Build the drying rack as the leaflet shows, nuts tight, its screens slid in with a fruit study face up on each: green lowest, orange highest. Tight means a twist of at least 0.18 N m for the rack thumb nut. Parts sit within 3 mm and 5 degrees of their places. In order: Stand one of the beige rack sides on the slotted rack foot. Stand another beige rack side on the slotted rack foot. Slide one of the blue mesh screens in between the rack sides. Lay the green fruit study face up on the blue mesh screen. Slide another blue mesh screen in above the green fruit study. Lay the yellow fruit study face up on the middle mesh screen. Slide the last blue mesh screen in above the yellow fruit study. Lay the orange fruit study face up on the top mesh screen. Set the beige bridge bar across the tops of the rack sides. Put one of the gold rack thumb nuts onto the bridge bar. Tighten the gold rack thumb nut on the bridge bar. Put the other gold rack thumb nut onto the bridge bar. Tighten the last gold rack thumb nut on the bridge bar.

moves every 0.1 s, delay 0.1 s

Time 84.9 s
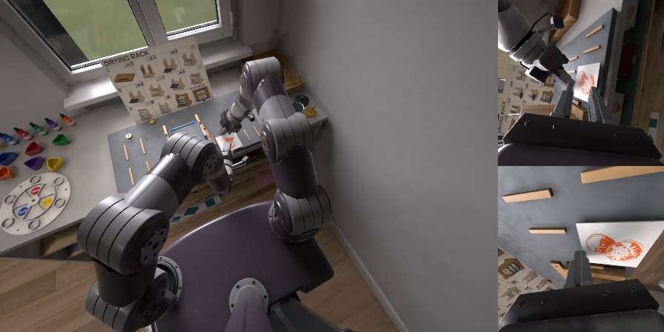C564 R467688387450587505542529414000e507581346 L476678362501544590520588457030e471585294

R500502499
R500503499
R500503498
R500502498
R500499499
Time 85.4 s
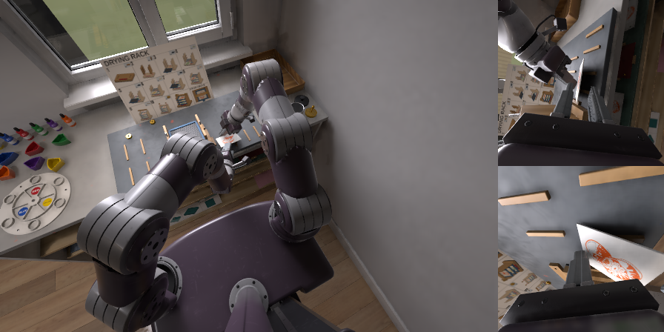C564 R467690387450587505542529414000e507583347 L476678362501544590520588457030e471585294

hold
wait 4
L500499500
L500501509499500499500
L501503518498500499500
L501505520498500499500
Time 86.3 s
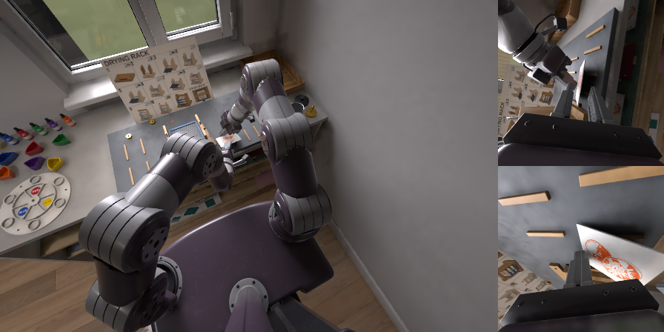C564 R467690387450587505542529414000e507583347 L477678363501544590521588456030e470586294

L500506516
L500506514499500500500
L500505512
L500502507
hold
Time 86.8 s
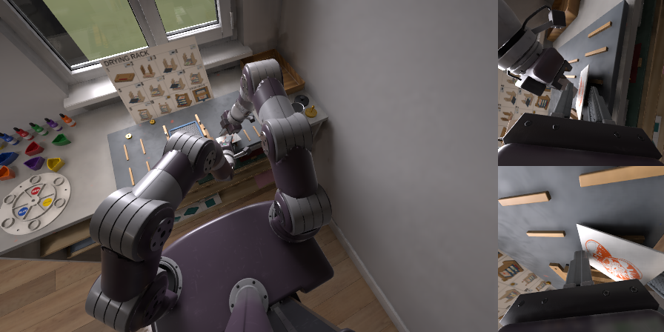C564 R467690387450587505542529414000e507583347 L477682373501547588521586454030e469590298

hold
L500499499500500500470
hold
hold
hold
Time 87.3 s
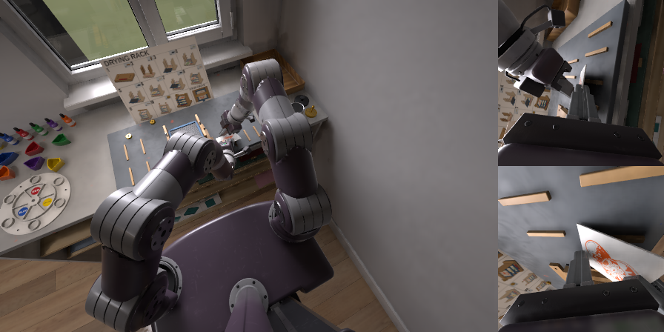C564 R467690387450587505542529414000e507583347 L477682374501547588521586454001e469590298

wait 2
R499477504
R498455506499499500523 L500497497
R493442495493499503500 L502488493
R488438479486500507533 L505477488
R486436471482499507500 L508465480501500500500
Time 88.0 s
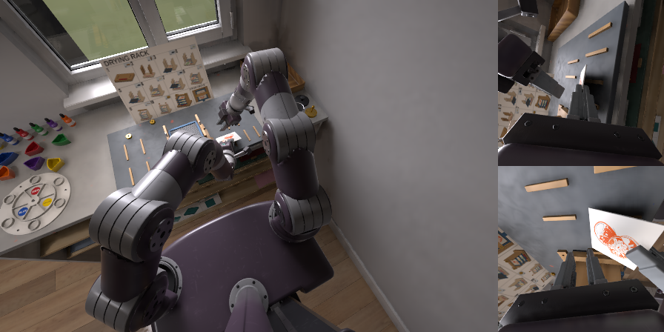C564 R466675388449586501542526413023e509573343 L477680372501547588521586454001e469588297

R485439467482496504500 L512457473
R481450458480493500500 L514452469501500500500
R479464452478491497500 L513452468
R486480467485493497500 L506457469501500500500
L496464470
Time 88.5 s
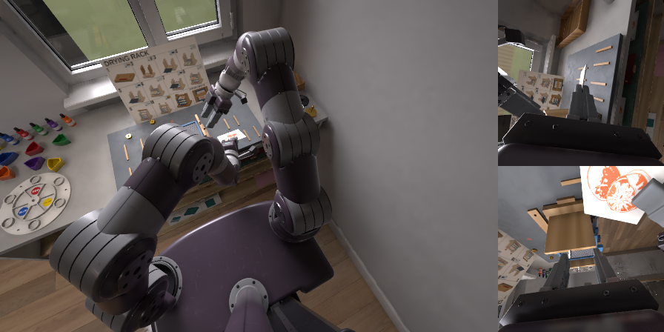C564 R457648369447579469548498412046e507560336 L484658359502546589521587455001e472568284

R499498497498499500500 L477478473
L459490475
L448497476
L444499475
L444499475
